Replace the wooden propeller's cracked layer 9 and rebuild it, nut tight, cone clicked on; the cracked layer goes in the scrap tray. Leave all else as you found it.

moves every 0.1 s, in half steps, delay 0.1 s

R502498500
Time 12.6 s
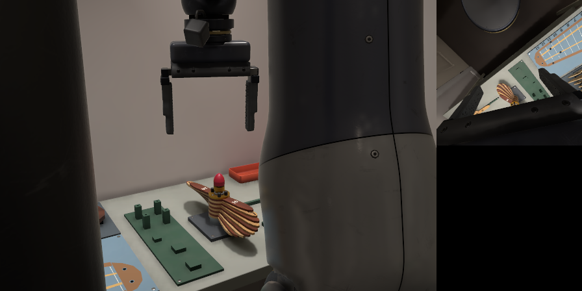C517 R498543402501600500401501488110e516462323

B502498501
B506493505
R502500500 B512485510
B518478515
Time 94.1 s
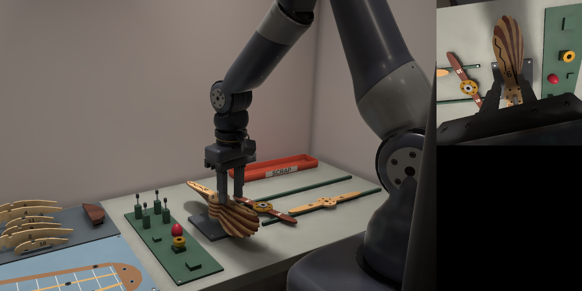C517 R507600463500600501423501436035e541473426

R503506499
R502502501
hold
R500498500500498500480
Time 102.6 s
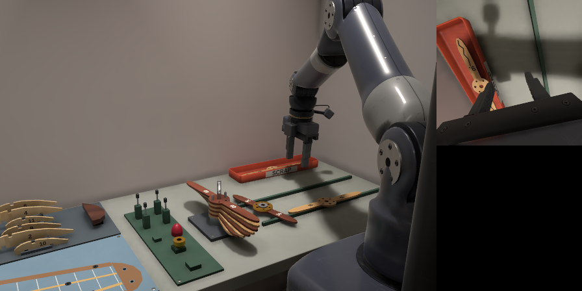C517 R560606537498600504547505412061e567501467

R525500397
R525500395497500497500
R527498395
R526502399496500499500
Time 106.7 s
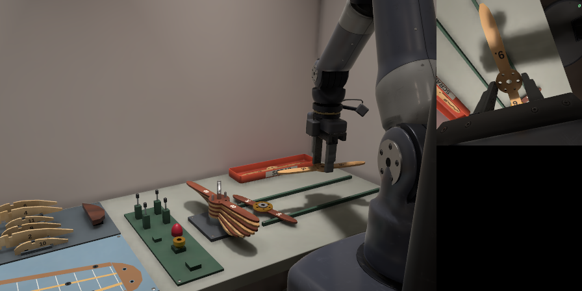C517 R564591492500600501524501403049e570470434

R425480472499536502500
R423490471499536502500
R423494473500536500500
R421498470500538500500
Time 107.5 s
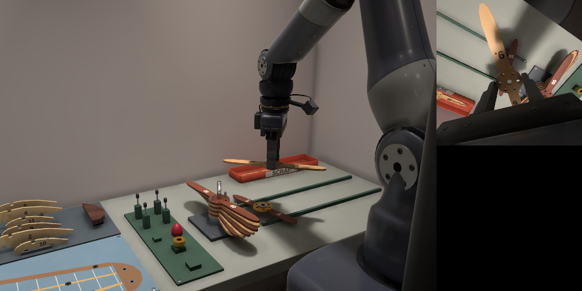C517 R531586481500600500470500405049e557468426

R423500471500538500500
R425500472499536502500
R423500471499536502500
R427502472499536502500
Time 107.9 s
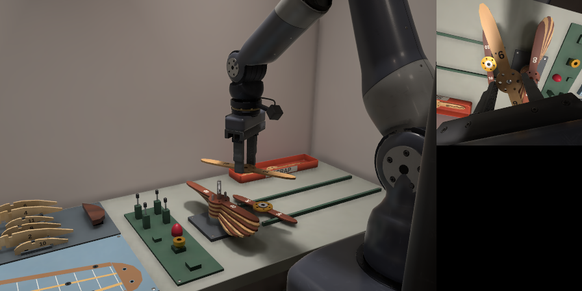C517 R514586475500600501445501416049e550469424

R444514480500538500500
R464524486500534500500
R485516495499520502500
R497504497499508502500
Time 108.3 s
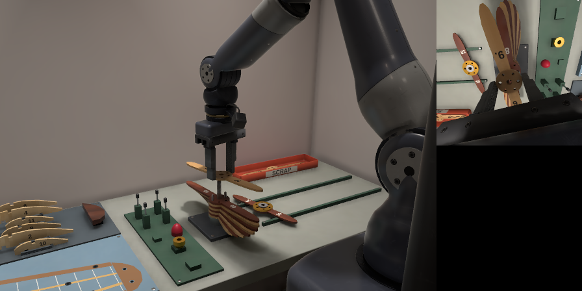C517 R501589471501600500425501434049e543472425

R503498499
hold
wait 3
R504498499
hold
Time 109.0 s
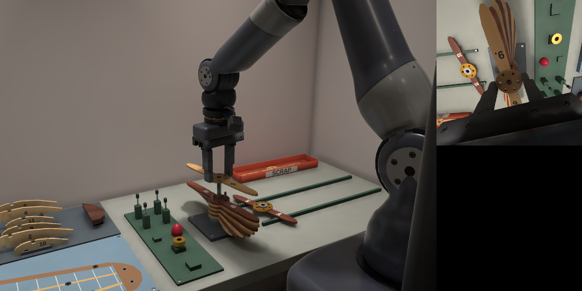C517 R501589470500600500423500436049e542472425

hold
R502500501
hold
R502500501
R502504501
R499506502
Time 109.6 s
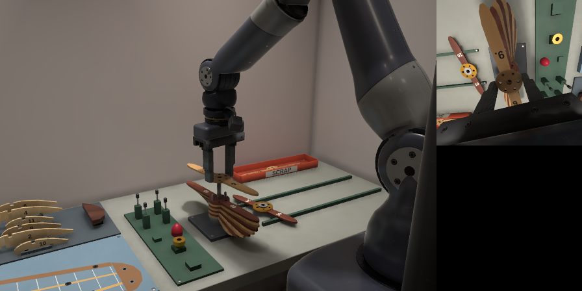C517 R501589470500600500423500436049e542472425

R500508500
R502510501
R503510499
R503510499
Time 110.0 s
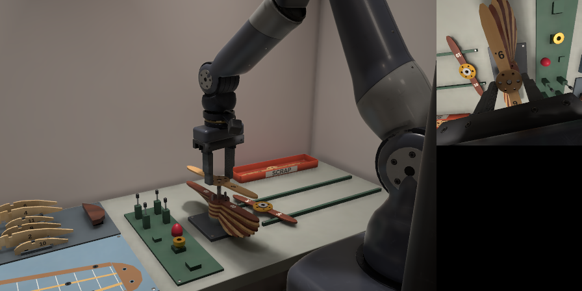C517 R501591471500600500423500436049e542473426

R503510499
R502510501
R502508501
R502508501
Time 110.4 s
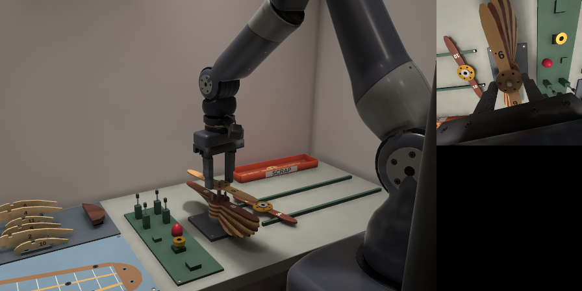C517 R501594471500600500423500436049e541474427

R503508499
R503510499
R503510499
R500510500
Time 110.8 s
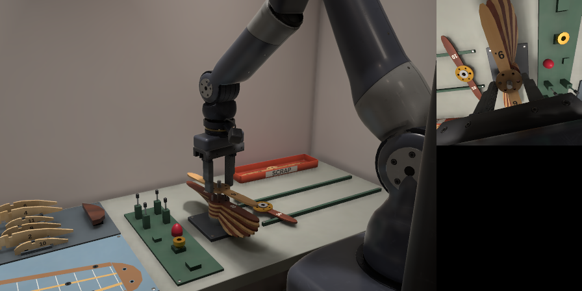C517 R501596471500600500423500436049e540475428

R500508500
R502508501
R503510499
R503510499
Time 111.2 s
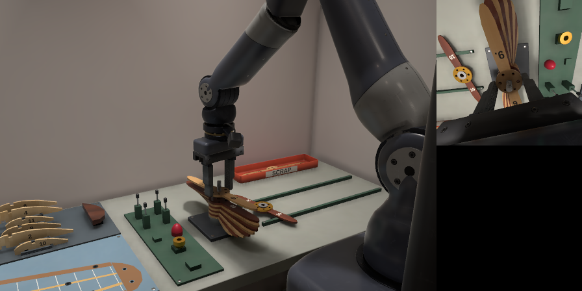C517 R501598471500600500423500436049e539476429

R503510499
R503510499
R503508499
R503506499
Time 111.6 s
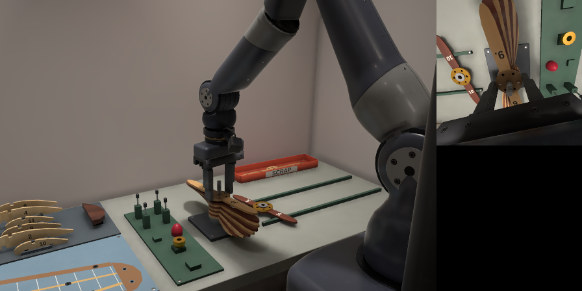C517 R501601471500600500423500436049e538477430

hold
hold
hold
R503500499500500500512
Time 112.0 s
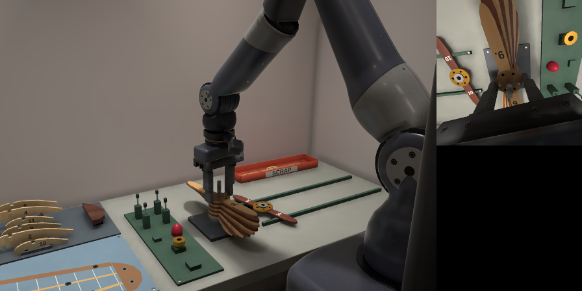C517 R501602471500600500423500436049e537478430

hold
hold
hold
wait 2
R502480501
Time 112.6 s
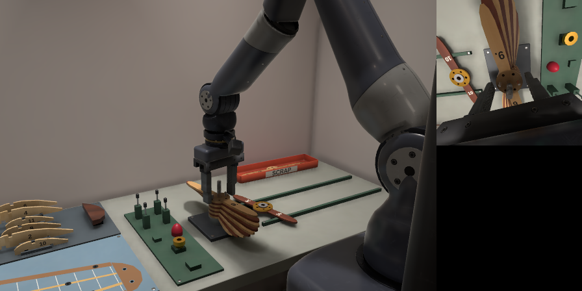C517 R501602470500600500423500436061e537478431

R502460501
R501446498
R506442500500500500503
R527450515
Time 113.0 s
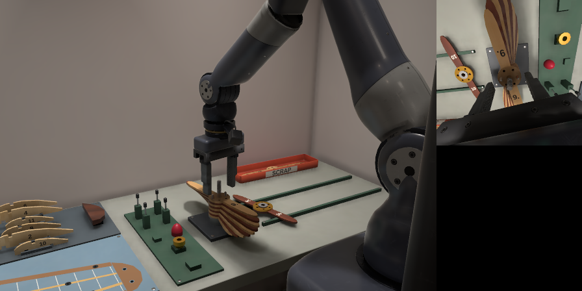C517 R501595470500600500423500436061e540475427

R552464529
R573482542
R583498548
R581522547
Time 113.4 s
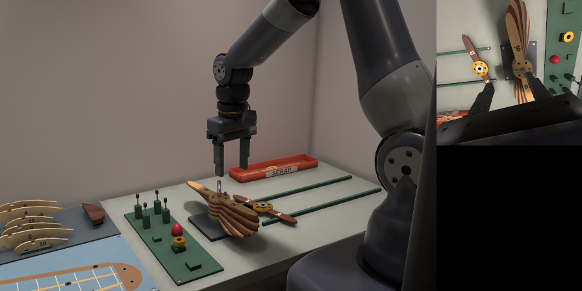C517 R511587476500600500423500436064e548471426

R575542541
R555566530
R536582520
R520582511
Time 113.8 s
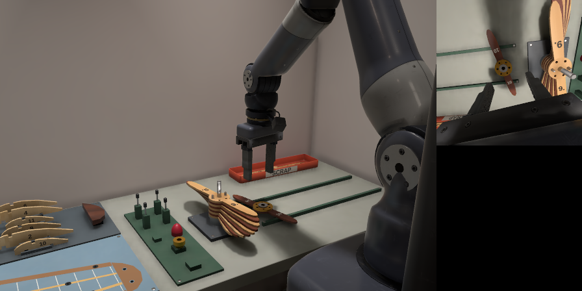C517 R525593484500600500423500436064e552474434

R510566503
R504536499
hold
R500498500
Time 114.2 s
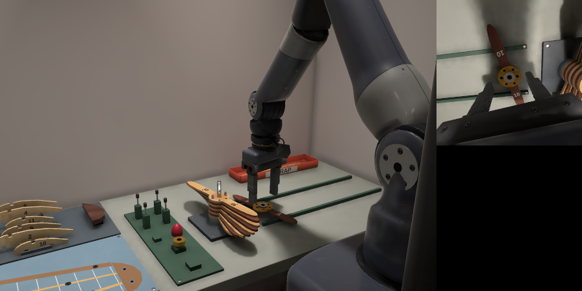C517 R529610486500600500423500436064e549481443

hold
R501502498
R501516498
R501528498
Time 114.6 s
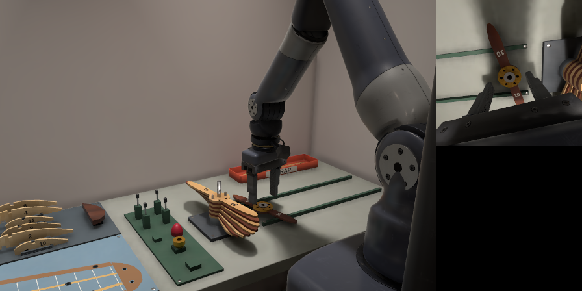C517 R529610486500600500423500436064e549481444

R500530500
R502522501
hold
hold
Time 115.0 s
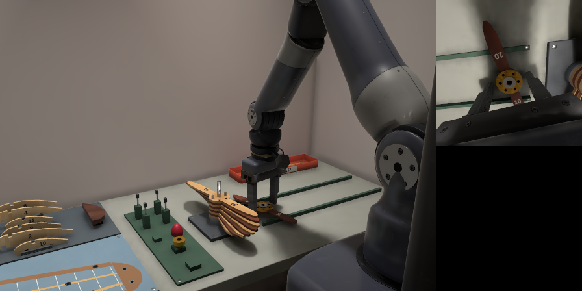C517 R529616486500600500423500436064e547485447

R501498498
R501500498502500501481
hold
R501498498500500500500
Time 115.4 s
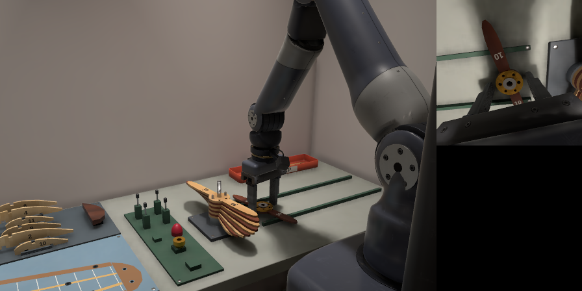C517 R529616486500600501423500436059e547485447

hold
hold
R502498501500500500493
R502498501500500500504
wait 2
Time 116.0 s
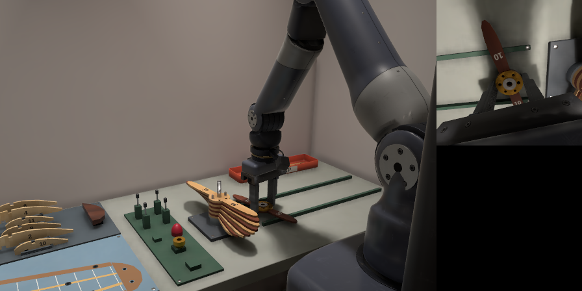C517 R529616486500600500423500436049e547485447

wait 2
R501478498
R501454498
R503442499
R503438499
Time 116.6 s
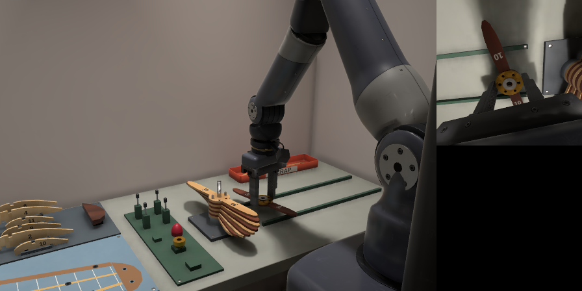C517 R528610486500600501423500436049e548482444

R501436498
R499434497
R495438496
R490444493
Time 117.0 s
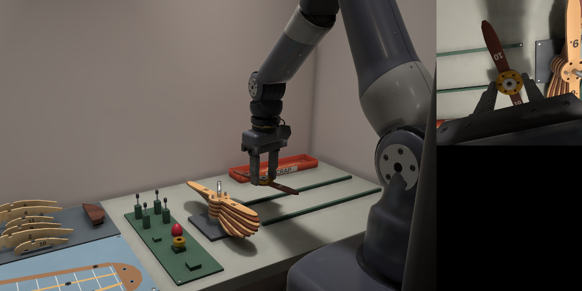C517 R528596486500600501423500436049e552475436

R474454483
R460462474
R449474469
R445484468
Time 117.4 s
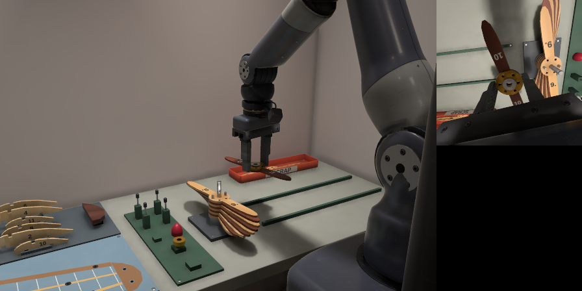C517 R522587482500600501423501436049e552471429

R444494465
R444498465
R445500468
R449502469
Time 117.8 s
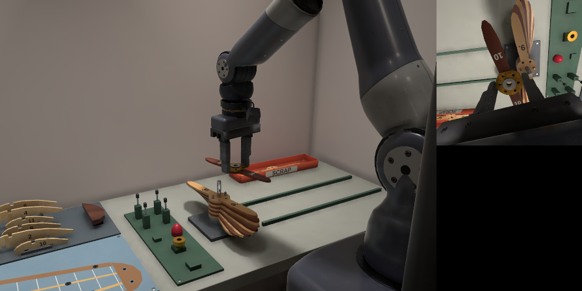C517 R509586475500600501423501436049e548471425

R461510477
R474518483
R488514492
hold
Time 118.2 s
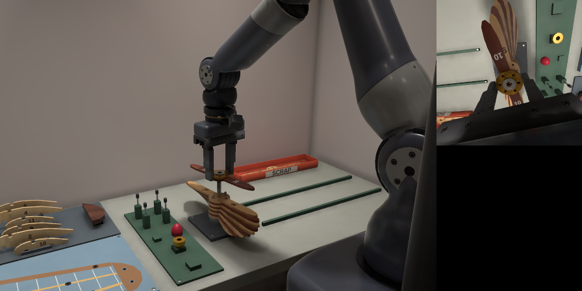C517 R501589471500600501423501436049e543472425

R503498499
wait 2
R503502499
R503506499
R503508499
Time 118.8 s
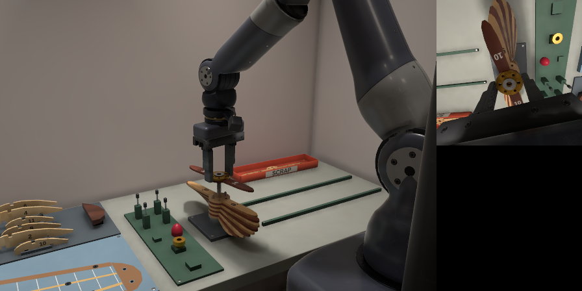C517 R501590470500600501423500436049e542472425

R500510500
R500510500
R502510501
R503508499
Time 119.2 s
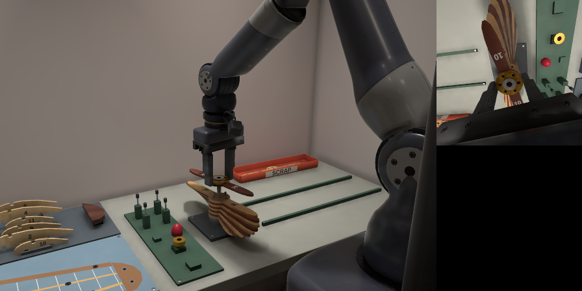C517 R501592470500600501423500436049e541473426

R503508499
R503508499
R502510501
R502510501
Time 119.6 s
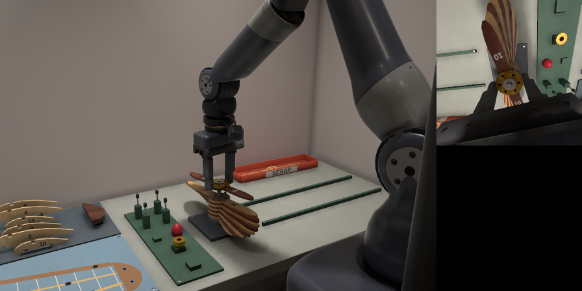C517 R501594470500600501423500436049e541474427

R503508499
R503508499
R501508498
R501510498
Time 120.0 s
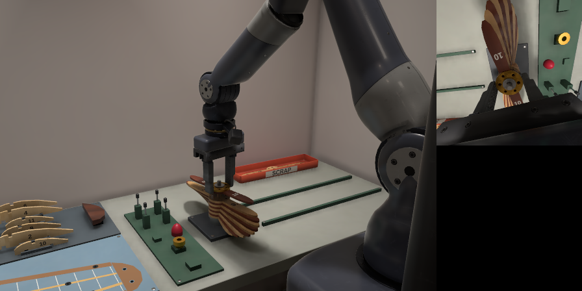C517 R501596470500600501423500436049e540475428

R503510499
R503508499
R503508499
R503514499
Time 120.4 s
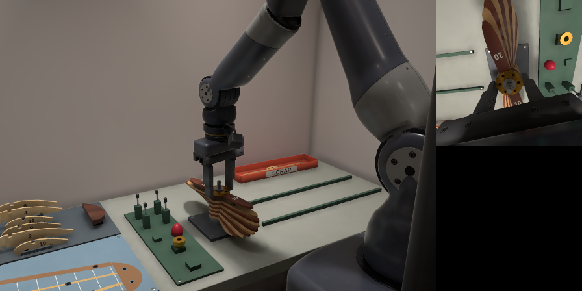C517 R501598470500600501423500436049e539476429

R503494499
hold
hold
hold
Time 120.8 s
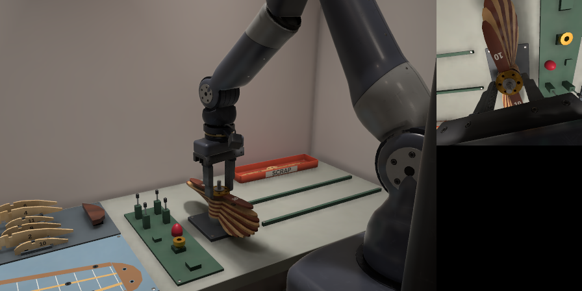C517 R501598470500600501423500436049e539476429

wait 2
R502498501
R499498502
R500500500
R503500497
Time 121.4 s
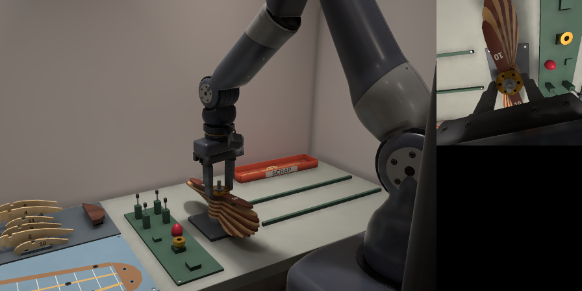C517 R501598471500600500423500436049e539476429

hold
R502498501
hold
hold
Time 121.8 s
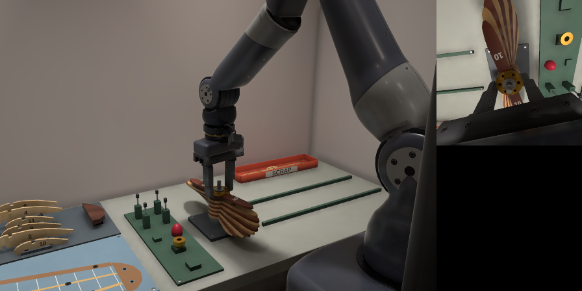C517 R501598470500600501423500436049e539476429

R503498499
R504498499
hold
R501500498
R499500497
R501500498
R503500499
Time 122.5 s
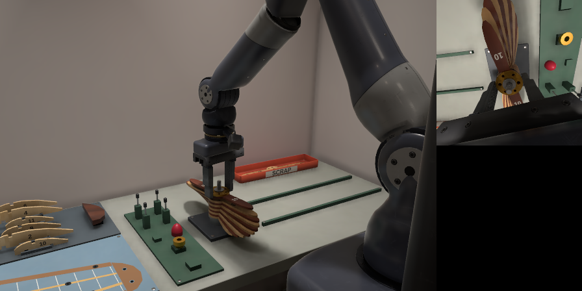C517 R501599470500600501423501436049e538476429

R503504499
R503506499
R503508499
R503506499
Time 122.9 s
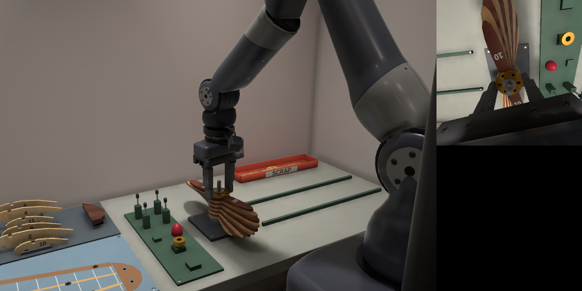C517 R501600470500600501423500436049e538476429

hold
hold
R503498499500500500512
hold
hold
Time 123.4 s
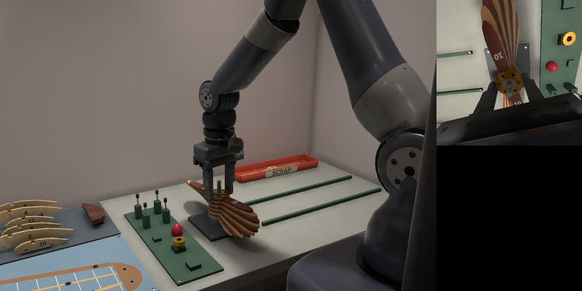C517 R501600470500600501423500436052e538477430

hold
hold
hold
R502478501
R502458501
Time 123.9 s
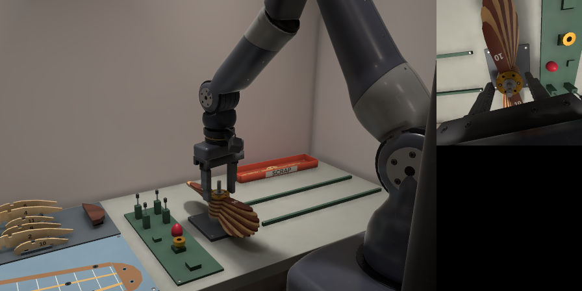C517 R501600470500600500423500436061e538477430

R503450499
R496452499500502500460
R474458508500514500460
R448468519500526500460
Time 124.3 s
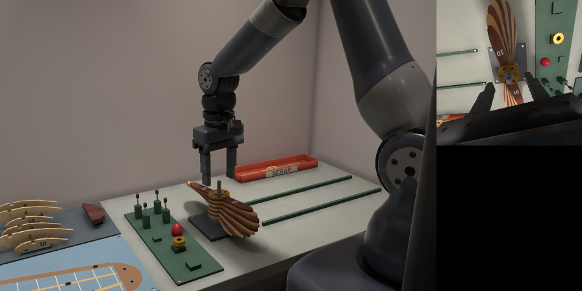C517 R500590470500600501422501438056e542473425

R424482528500532500464
R412494533500534500500
R405502533500532500500
R410508532499532502500
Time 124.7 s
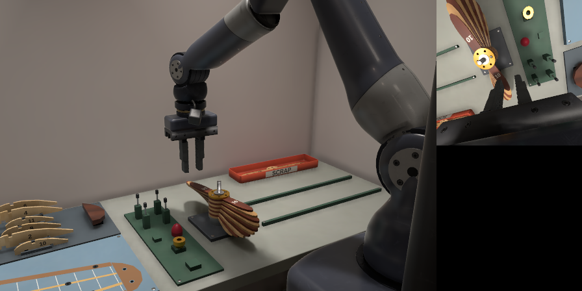C517 R483587477501600501409501458020e534478428

R412524531499532502500
R424540528499532502500
R448552519500532500500
R476552509502530501500
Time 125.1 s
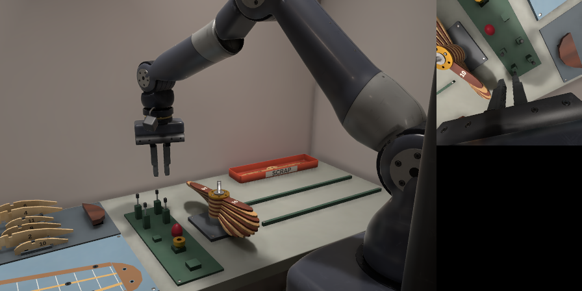C517 R465593483500600500402500481015e522491435

R492542504501520503500
R500528500
R503518499
R503512499
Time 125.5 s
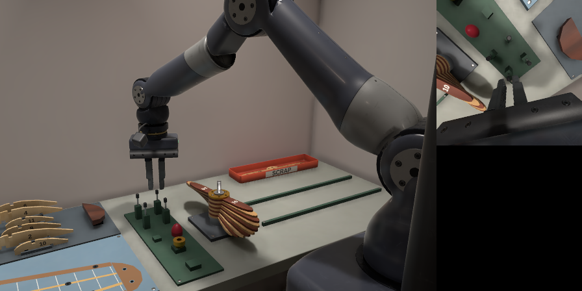C517 R463602484500600500400500492015e518497437

R502506501
hold
hold
R503498499500500500492
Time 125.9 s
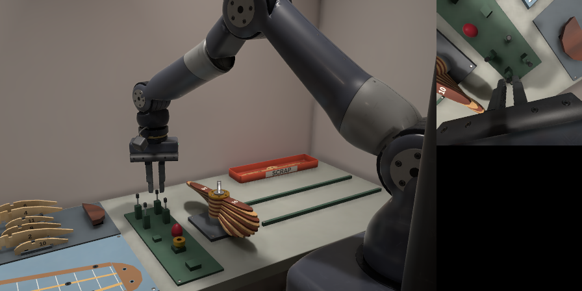C517 R463603484500600500400500492015e517498438

hold
hold
hold
hold
R503498499500500500497
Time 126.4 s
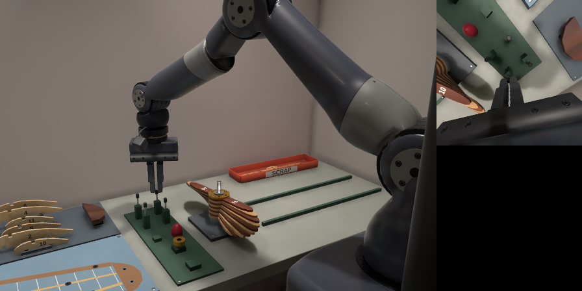C517 R463603484500600500400500492007e517498438

hold
hold
R503480499500500500507
R503462499
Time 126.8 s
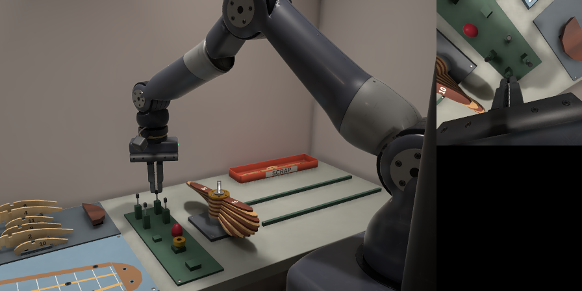C517 R463603484500600500400500492006e517498438

R503450499
R503446499
R503438499
R504432499500502500500
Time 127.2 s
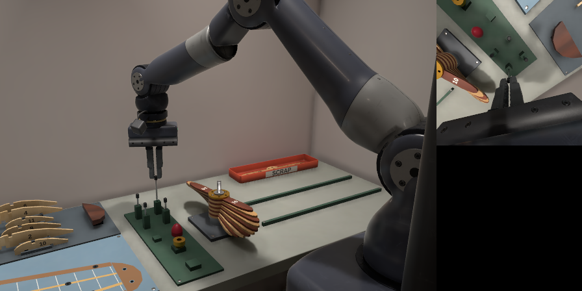C517 R463592484500600500400500492007e519494436

R518430497500512500500
R536436493500522500500
R561450486500526500500
R584470481500528500500
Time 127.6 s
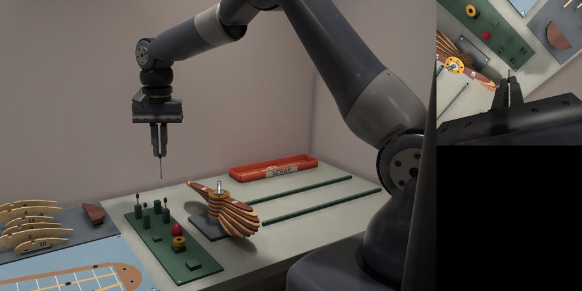C517 R468578483500600501400500503007e525487432

R595486480500528500500
R595494480500528500500
R595498478500528500500
R593502479500528500500
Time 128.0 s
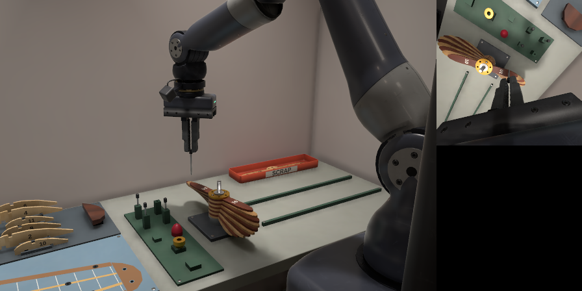C517 R487576479500600501403500524007e537476427

R575514482500528500500
R550528489498526499500
R525530495499516497500
R509524499
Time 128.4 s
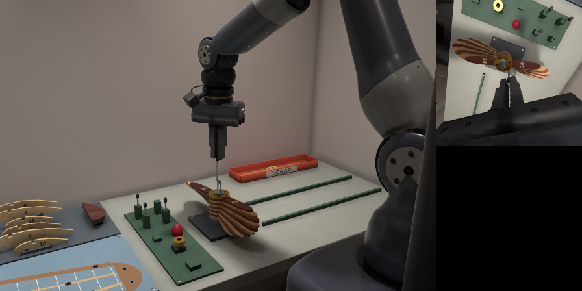C517 R501580475500600500409500542007e545471423

R502514501
hold
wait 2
R501500498
R501504498
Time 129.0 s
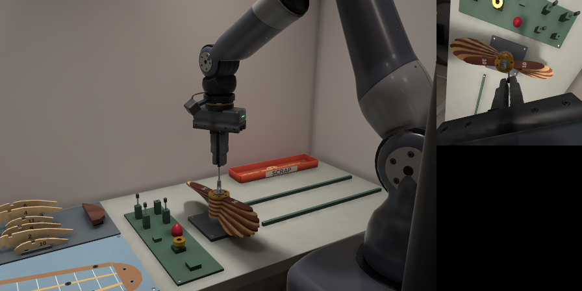C517 R501583476500600500410500543007e544472425

R500506500
R502506501
R502506501
R503508499
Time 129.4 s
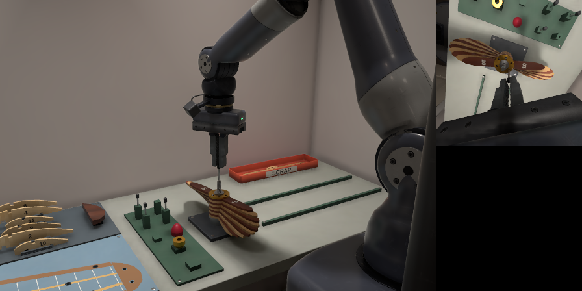C517 R501584476501600500410500543007e544472425

R501506498
hold
hold
hold
